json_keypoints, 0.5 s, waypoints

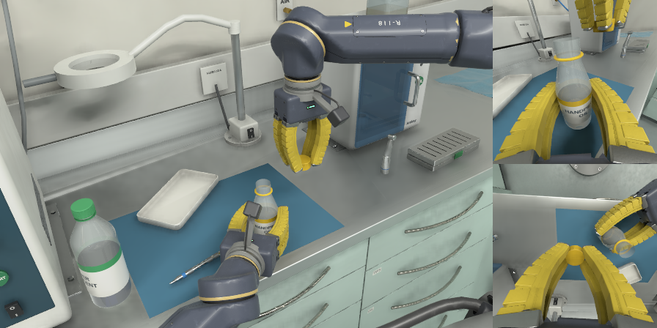R 637 41 144, 0 0 -100, -20 98 0, 20. L 618 122 52, 85 -51 -12, -52 -86 0, 45. Camera -9 295 581, 83 -18 -53, -26 -96 -7
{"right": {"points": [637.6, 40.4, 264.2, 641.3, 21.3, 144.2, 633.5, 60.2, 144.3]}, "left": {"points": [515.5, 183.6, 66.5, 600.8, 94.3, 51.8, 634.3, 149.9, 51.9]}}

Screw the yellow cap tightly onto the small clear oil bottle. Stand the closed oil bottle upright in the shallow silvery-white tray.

{"right": {"points": [609.6, 125.5, 287.7, 611.2, 115.5, 167.7, 607.2, 135.7, 167.8]}, "left": {"points": [515.5, 183.8, 66.5, 603.2, 98.7, 51.8, 631.7, 145.9, 51.9]}}
